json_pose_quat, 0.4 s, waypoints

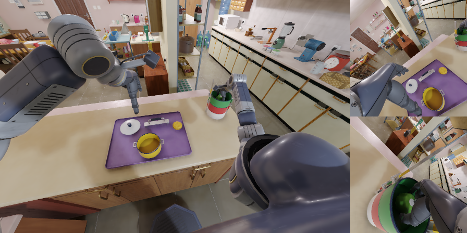R 563 -624 156, -5 -16 -99, 96 -27 0, 36, tips 15 11 124, 15 80 125, 7 43 68, -10 41 61, -22 40 55. L 465 -63 417, 3 -7 -100, -95 32 -5, 96, tips 15 12 123, 21 -106 124, 4 -106 125, -13 -107 122, -28 -104 102. Base. Camera 106 -38 681, 61 -30 -73, -44 -90 0
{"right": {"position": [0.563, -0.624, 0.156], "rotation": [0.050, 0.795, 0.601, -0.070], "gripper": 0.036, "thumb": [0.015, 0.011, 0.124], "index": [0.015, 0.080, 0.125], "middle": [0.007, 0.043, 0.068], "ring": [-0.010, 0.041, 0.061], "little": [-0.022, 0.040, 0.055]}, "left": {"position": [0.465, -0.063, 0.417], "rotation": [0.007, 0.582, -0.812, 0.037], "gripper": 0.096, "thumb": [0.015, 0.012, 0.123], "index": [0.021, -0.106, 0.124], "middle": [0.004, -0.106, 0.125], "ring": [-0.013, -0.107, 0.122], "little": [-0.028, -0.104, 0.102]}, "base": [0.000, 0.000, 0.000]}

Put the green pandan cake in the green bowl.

{"right": {"position": [0.563, -0.624, 0.150], "rotation": [0.051, 0.795, 0.601, -0.069], "gripper": 0.040, "thumb": [0.015, 0.008, 0.124], "index": [0.015, 0.084, 0.125], "ring": [-0.010, 0.040, 0.062], "little": [-0.021, 0.040, 0.055]}}
